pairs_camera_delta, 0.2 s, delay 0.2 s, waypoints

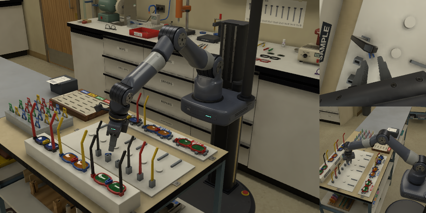R -183 153 1335, -20 89 42, 9 -41 91, 25. Base. Camera 730, 1 -91 -41

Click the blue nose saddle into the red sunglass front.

position x=-2 y=+1 z=-2 rotation rx=-0.3 ry=+0.1 rz=+0.3 | base forward=+0 left=+0 turn_left=+0.0
